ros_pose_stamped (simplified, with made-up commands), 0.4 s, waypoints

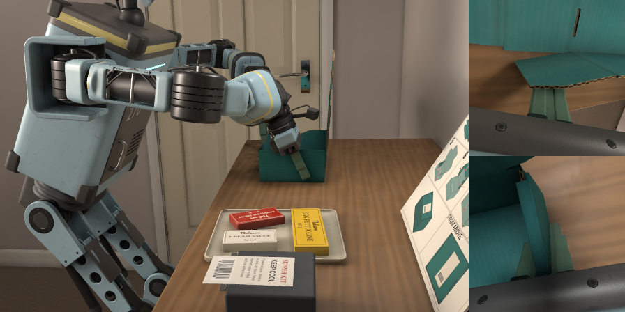R 557 -99 25, 41 -1 -91, -3 -100 0, 9. L 428 191 38, 13 -41 -91, -12 -91 39, 0. Base. Camera 584 -1270 390, -17 95 -26, 99 16 -5
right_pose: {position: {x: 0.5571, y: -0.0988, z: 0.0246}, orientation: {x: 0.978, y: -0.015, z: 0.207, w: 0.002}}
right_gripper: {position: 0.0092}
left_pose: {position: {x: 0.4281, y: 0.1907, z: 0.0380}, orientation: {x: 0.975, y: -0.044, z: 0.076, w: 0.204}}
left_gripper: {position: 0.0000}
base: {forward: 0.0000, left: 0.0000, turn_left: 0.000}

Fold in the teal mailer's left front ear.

right_pose: {position: {x: 0.5569, y: -0.0990, z: 0.0144}, orientation: {x: 0.974, y: -0.017, z: 0.227, w: 0.004}}
right_gripper: {position: 0.0000}
left_pose: {position: {x: 0.4889, y: 0.1921, z: 0.0408}, orientation: {x: 0.972, y: -0.046, z: 0.091, w: 0.214}}
left_gripper: {position: 0.0006}
